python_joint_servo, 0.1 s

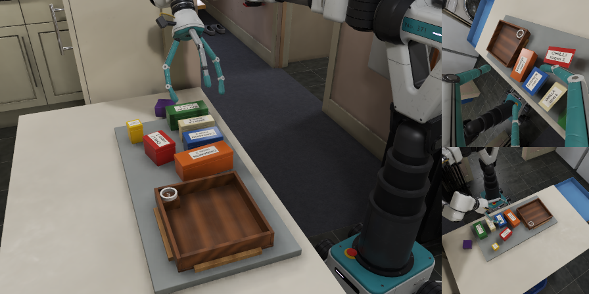R joints 97 77 -86 96 -55 77 -65, 520 -265 200, 11 62 -78, -12 -77 -63, 127, tips 0 -70 200, 61 35 200, -61 35 200. Torso joints 287. Base. Camera 920 570 645, -40 -73 -55, -88 48 -1
arm.servo_j([1.692, 1.351, -1.508, 1.674, -0.957, 1.346, -1.127])
arm.gripper.move(0.127)
arm.move_thumb(0.000, -0.070, 0.200)
arm.move_index(0.061, 0.035, 0.200)
arm.move_middle(-0.061, 0.035, 0.200)
torso.move(0.287)
base.move(0.000, 0.000, 0.000)

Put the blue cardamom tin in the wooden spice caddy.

arm.servo_j([1.683, 1.353, -1.511, 1.677, -0.959, 1.336, -1.133])
arm.gripper.move(0.128)
arm.move_index(0.060, 0.035, 0.200)
arm.move_middle(-0.060, 0.035, 0.200)
